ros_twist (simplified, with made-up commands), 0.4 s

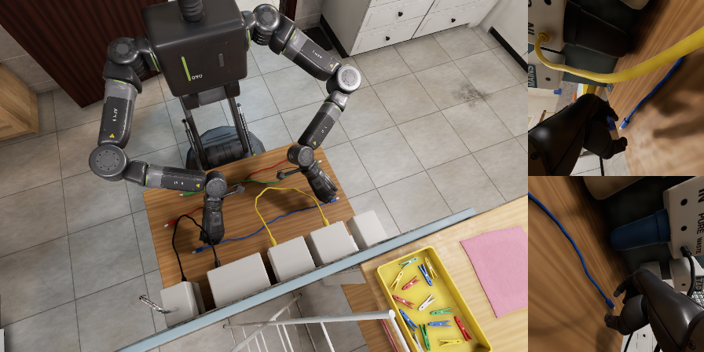R 550 -182 53, 3 -51 -86, 100 2 2, 21, tips 15 22 124, 15 72 125, 6 43 74, -10 40 66, -21 39 60. L 549 284 52, 3 51 -86, -100 1 -3, 20, tips 15 -22 124, 15 -72 125, 6 -44 74, -10 -40 66, -22 -39 59. Base. Camera 777 -79 1048, -35 15 -93, 35 94 2

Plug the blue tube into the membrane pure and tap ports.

right_twist: {linear: {x: 0.026, y: -0.025, z: -0.002}, angular: {x: 0.00, y: 0.01, z: -0.03}}
right_gripper: {position: 0.021}
right_thumb: {thumb_x: 0.000, thumb_y: 0.000, thumb_z: 0.000}
right_index: {index_x: 0.000, index_y: 0.000, index_z: 0.000}
right_middle: {middle_x: 0.000, middle_y: 0.000, middle_z: 0.000}
right_ring: {ring_x: 0.000, ring_y: 0.000, ring_z: 0.000}
right_little: {little_x: 0.000, little_y: 0.000, little_z: 0.000}
left_twist: {linear: {x: 0.025, y: -0.007, z: -0.001}, angular: {x: 0.01, y: 0.01, z: 0.02}}
left_gripper: {position: 0.020}
left_thumb: {thumb_x: 0.000, thumb_y: 0.000, thumb_z: 0.000}
left_index: {index_x: 0.000, index_y: 0.000, index_z: 0.000}
left_middle: {middle_x: 0.000, middle_y: 0.000, middle_z: 0.000}
left_ring: {ring_x: 0.000, ring_y: 0.000, ring_z: 0.000}
left_little: {little_x: 0.000, little_y: 0.000, little_z: 0.000}
cmd_vel: {linear: {x: 0.000, y: 0.000}, angular: {z: 0.000}}
